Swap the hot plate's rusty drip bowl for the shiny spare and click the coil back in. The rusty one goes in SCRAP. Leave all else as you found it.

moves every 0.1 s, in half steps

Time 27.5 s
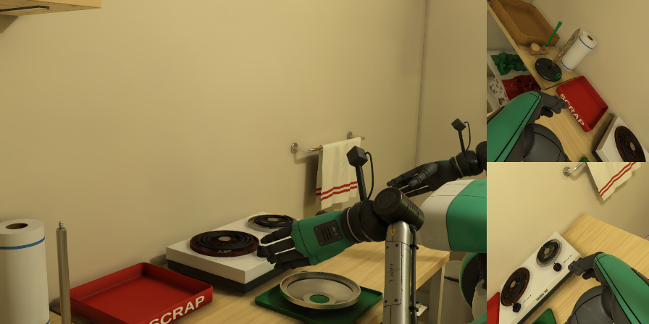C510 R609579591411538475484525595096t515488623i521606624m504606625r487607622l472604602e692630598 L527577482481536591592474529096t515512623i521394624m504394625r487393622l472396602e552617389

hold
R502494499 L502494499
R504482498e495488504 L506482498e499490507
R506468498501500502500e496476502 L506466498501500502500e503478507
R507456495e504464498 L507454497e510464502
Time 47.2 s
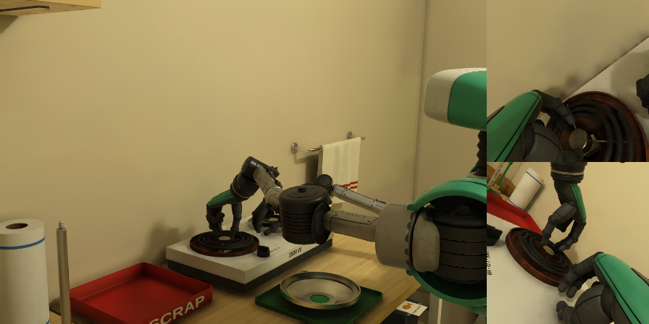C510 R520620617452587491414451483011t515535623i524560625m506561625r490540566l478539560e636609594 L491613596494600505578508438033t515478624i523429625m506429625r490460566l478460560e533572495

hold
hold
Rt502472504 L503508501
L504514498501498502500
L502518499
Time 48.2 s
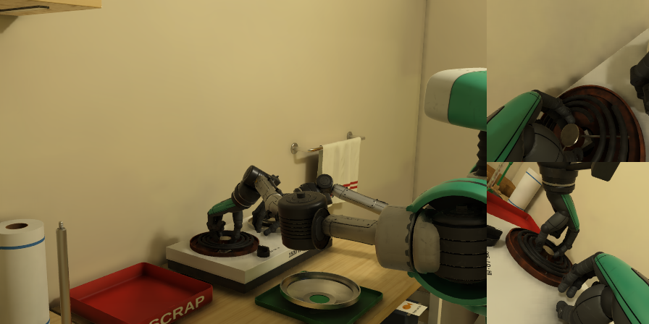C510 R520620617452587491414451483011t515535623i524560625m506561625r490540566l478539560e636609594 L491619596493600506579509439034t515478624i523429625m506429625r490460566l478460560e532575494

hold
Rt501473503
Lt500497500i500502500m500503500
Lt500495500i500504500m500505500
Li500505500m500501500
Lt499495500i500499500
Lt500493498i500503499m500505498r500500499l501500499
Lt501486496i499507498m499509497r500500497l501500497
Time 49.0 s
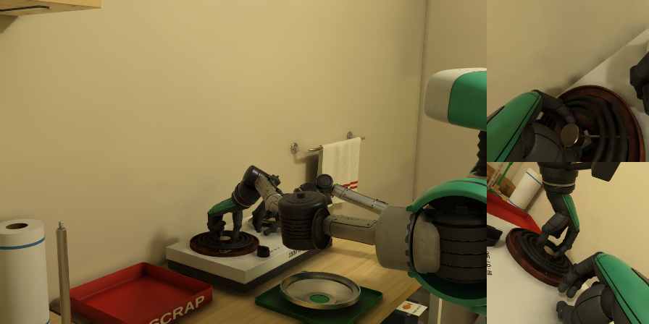C510 R520620617452587491414451483011t515535623i524560625m506561625r490540566l478539560e636609594 L491619596493600506579509439029t515474625i524429625m506430626r490460566l478460559e532575494

Lt501486496i499509498m499510497
Rt500473503 Lt501486496r500500497
Lt501485496m500509497r500500497l500500498
Ll500500498
Lr500500497l500500498
Lr500500497l501499498
hold
Lr500499498l500499498
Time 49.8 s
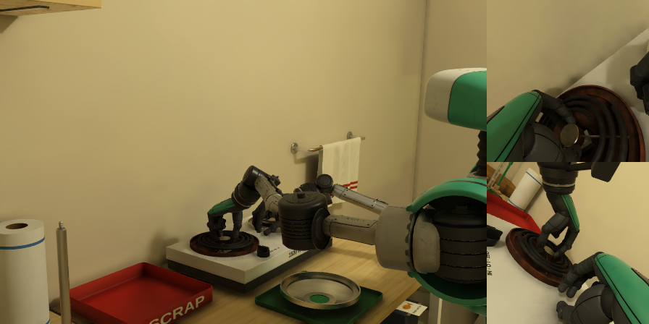C510 R520620617452587491414451483011t515535623i524560625m506561625r490540566l478539560e636609594 L491619596493600506579509439027t515473624i524431625m506431625r490460559l479460554e532575494

hold
hold
L499476503i499508498r499499499l500499498
R503524501 L498448501
R503506501 L496422495501500502500t502484495m500509497r500499499
R502486499500500496500t500474503 L491410484502498504500t502483495i499509498r500499499
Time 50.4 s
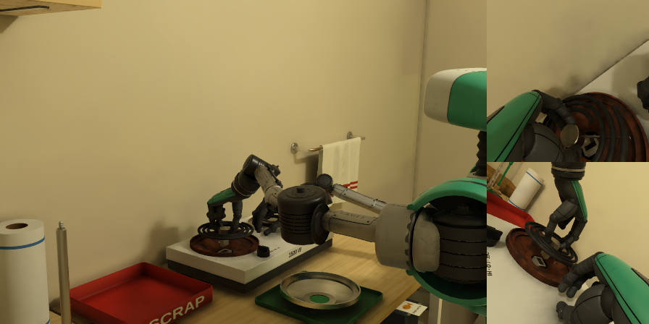C510 R520619617453588491414452483013t515532624i524560625m506561625r490540566l478539560e636608594 L491609595492600506579510439027t515473624i524431625m506431625r490459557l478458551e531571494

R498472494501498491500 L487404469503496507500t502481495i499510498m500510497e472456464
R495470487503496488500t499485501 L483404455507494512500t502480494m500511497r500499499e463458448
R490478482505496485500t499504500 L478406444508492514500e463464438
R489488479506494482500t500518499 L477406440510492513500m500511496e468466444
R491500478506494478500t500521498 L477410440510492513500t501479494e472470444
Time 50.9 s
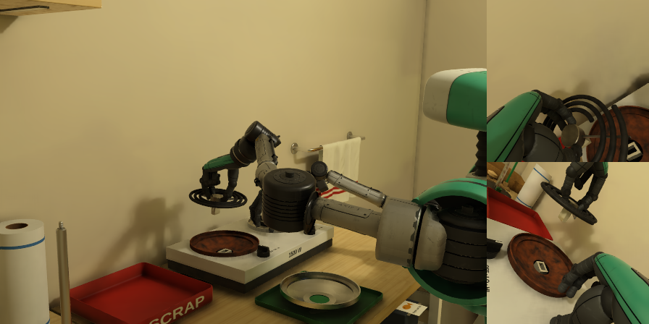C510 R519614614464593492410463479028t514517627i524560625m506561625r490540566l478539560e631603596 L486584584481598512580522445026t516474624i524432625m506432626r490457556l478458551e523561481

R490498481507494480500t501515498 L476408443509492516500e478468444
R490500481505494481500t500508498 L476410443508492514500
R490498481505494481500 L478410442508492514500
R491500478507494480500 L478410442508492514500
R491500478507494480500 L478414444508492514500
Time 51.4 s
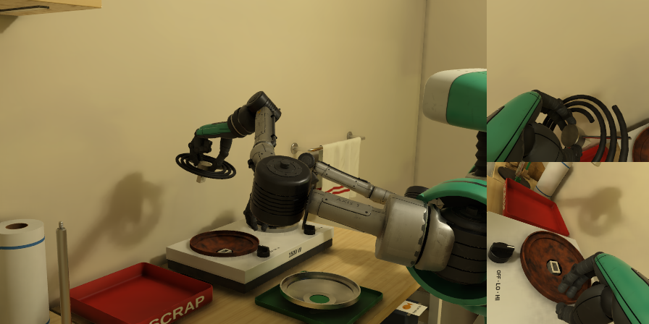C510 R517614609482598496406482472013t515533624i524560625m506561625r490540566l478539560e622596595 L479559568467593518580538453026t516474624i524432625m507432626r490457556l478458551e518554467

R490506481503494481500 L483430455507494512500e496474465
R491510484503496486500 L489450468506496508500
R496508491503498492500 L493472483
hold
hold
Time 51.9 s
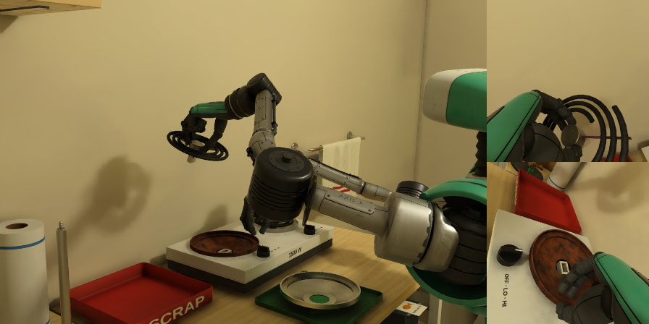C510 R515616605493600498405493469013t515533624i524560625m506561625r490540566l478539560e617593594 L476548561460590521579545458026t516474624i524432625m507432625r490457556l478458551e518550461

hold
hold
hold
L504498498
L503496497
hold
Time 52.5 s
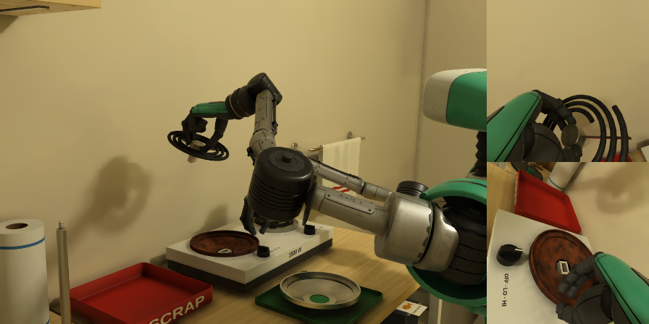C510 R515616606493600498405493469013t515533624i524560625m506561625r490540566l478539560e617593594 L476548561461590520579544458026t516474624i524432625m507432625r490457556l478458551e518550461

hold
hold
R500512500499500498500
R497524499
R499528498
R499522498
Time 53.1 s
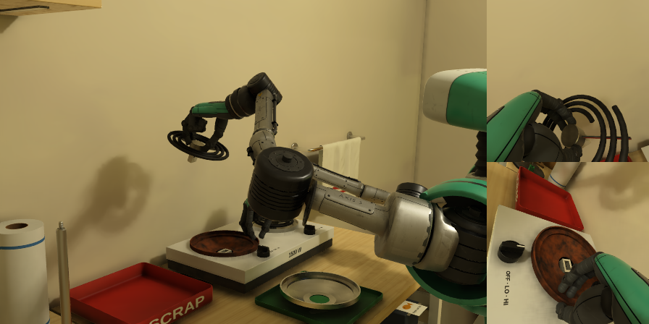C510 R515620605494600498405493469013t515533624i524560625m506561625r490540566l478539560e617594593 L476548561461590520579544458026t516474624i524432625m507432625r490457556l478458551e518550461

R502512499
hold
hold
Rt501499501
Rt501501501i500497500m500497500
R500502500t501503500i500495500m500495500
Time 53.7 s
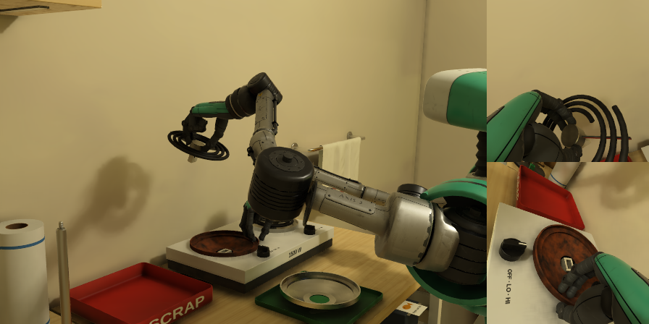C510 R515620605494600498405493469012t515534624i524560625m506560625r490540566l478539560e617594593 L476548560461590520579544458026t516474624i524432625m507432625r490457556l478458551e518550461

R500500500t500505500i500495500m500495500 Lt502479493i498510497m499510496
Rt500505500i500494500m500495500
Rt500504500i500494500m500495500
Rt500504500i500499500m500495500
Rt501504499i499498499m500499499
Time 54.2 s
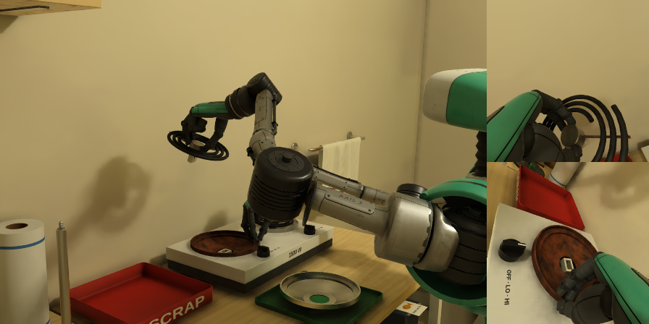C510 R515620605494600498405493469001t515538625i524554626m506553626r490540566l478539560e617594593 L476548560461590520579544458026t516474624i524432625m506432625r490457556l478458551e518550461

Rt501509497i499497498m500499498r500500498l501500498
Rt501511496i499495498m500497498r500500497
R500498500i499495498m499496498l501500497
R500486500502500495500i498494498m499495498r500500497l501500497
R500474500504500490500r500500497
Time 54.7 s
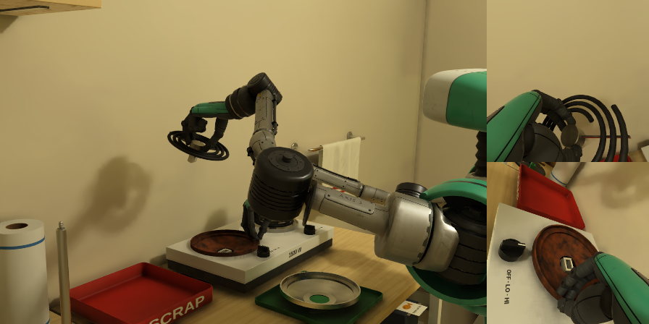C510 R515620606495600498405495469000t515540624i524554626m506554625r490540563l479539557e616593593 L476548561461590520579544458026t516474624i524432625m506432625r490457556l478458551e518550461

R506470504504500490500l501500498
R515478509503500492500t501510497r500500497l500500498
R521488515
R523498514r500501497l500500498
R515500509
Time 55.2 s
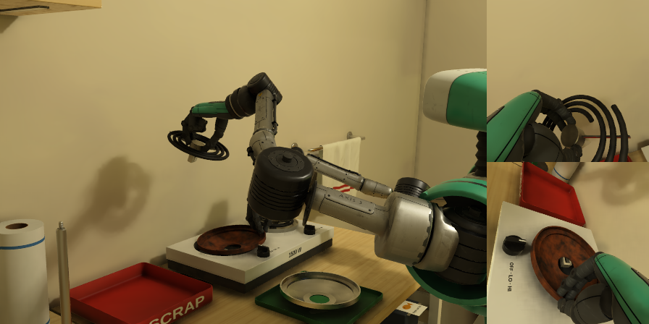C510 R519616609501600500405501469000t515539624i523553626m506554625r490540558l479539553e616590594 L476548561461590520579544458026t516474624i524432625m506432625r490457556l478458551e518550461

R506500504r500501498l500501498
hold
hold
Rt501508497i500496498m500496498r500501499 L502498499
Rt500503499i500499499m500499499r500501500
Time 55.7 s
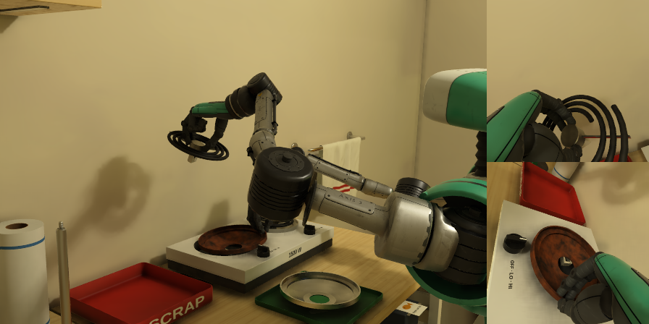C510 R519616609501600500405501469000t514539624i524553625m506554625r490541557l478540552e617590594 L476548561461590520579544458026t516474624i524432625m506432625r490457556l478458551e518550461

Rt500499500i500501500m500501500r500500501
Rt500499500i499501500r500499501
Rt500498500i499502500m500502500
Rt500498500i500503500m500503500
Rt500495500i500507500m500506500r500500501l500500502
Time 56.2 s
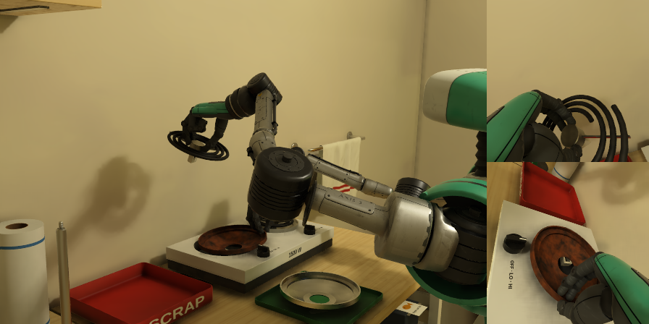C510 R519616609501600500405501469004t514537624i523556625m506556625r491540558l478540552e617590594 L476548561461590520579544458026t516474624i524432625m506432625r490457556l478458551e518550461

Rt500494500i500507500m500506500r500500503l501498503
Rt501495500i500505500r500499504l500499505
Rl500499503
Ri501501500m500501500r499500505l500500502
Rl501500502
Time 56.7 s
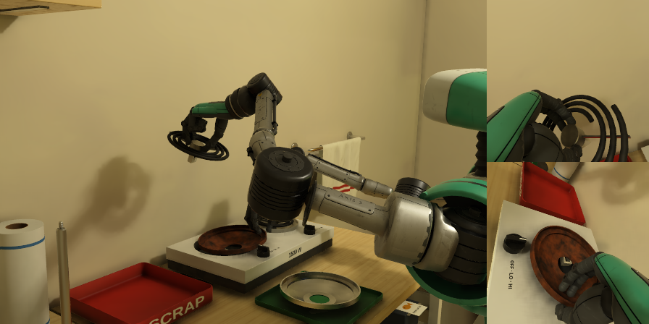C510 R519616609501600500405501469017t515531624i523563625m506562625r490540563l478539557e617590594 L476548561461590520579544458026t516474624i524432625m506432625r490457556l478458551e518550461

hold
R502500499498500505500r500500502
R503502501495498513500r500500501l500500502
R505504502493498520500 Lt501479494m501509497
R508504503491498525500
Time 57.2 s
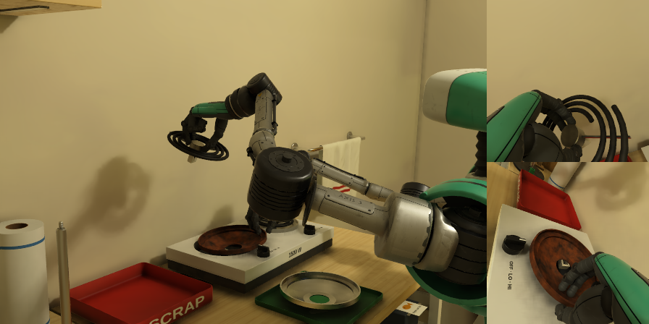C510 R519616609490599497406490468017t515531624i524563625m506563625r490540566l479539560e620594595 L476548561461590520579544458026t516474624i524432625m506432625r490457556l478458551e518550461

R509504501489498526500
R507504501491498525500e536528504
R504504500493498520500
R505502502494498516500
R503502501
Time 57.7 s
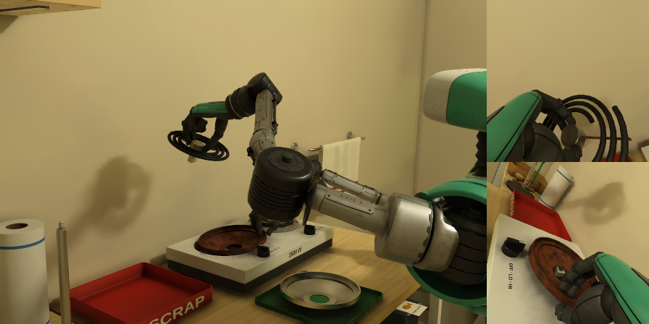C510 R520617609472595489410470468017t515531624i524563625m506563625r490540566l479539560e629601596 L476548561461590520579544458027t515474624i524432625m507432625r490457556l478458551e518550461

R502500499499500503500
hold
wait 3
R500500500501500502500t500505500i500495500m500495500
hold
R502500499501502502500t500505500i500495500m500495500
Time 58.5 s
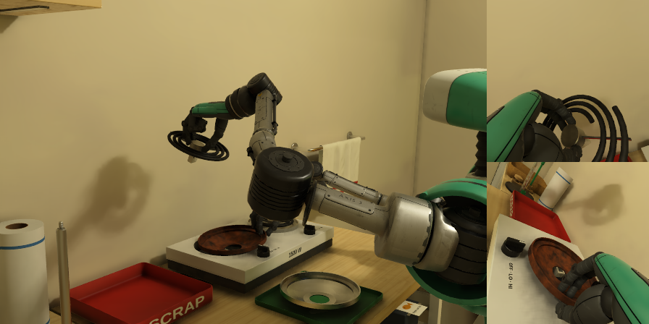C510 R520617609471595489411469468013t515533625i524561625m506561625r490540566l479539560e629602596 L476548561461590520579544458027t515474624i524432625m507432625r490457556l478458551e518550461

Rt500505500i500495500m500495500
Rt500505500i500495500m500495500
Rt500505500i500499500m500499500
Rt500505500m500501499
Rt502522490i497488495m499488493r500500499l500501499
